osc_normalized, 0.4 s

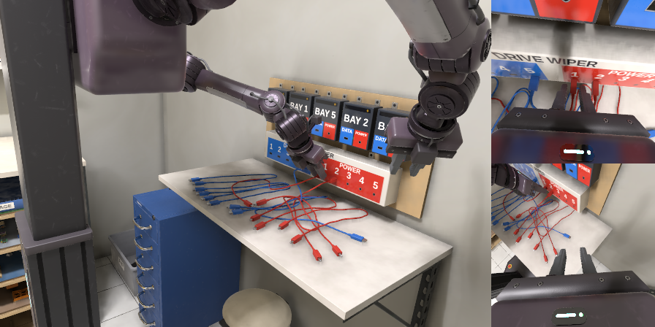R 453 -394 238, 43 44 -79, 71 -71 0, 27. L 601 -57 93, 65 0 -76, 0 -100 0, 23. Base. Camera -198 -738 453, 58 75 -31, 80 -59 5

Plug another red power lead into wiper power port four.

[-0.011, 0.053, -0.026, 0.002, -0.005, 0.098, 0.51, -0.052, 0.014, 0.056, 0.001, 0.001, -0.007, 0.58, 0.000, 0.000, 0.000]
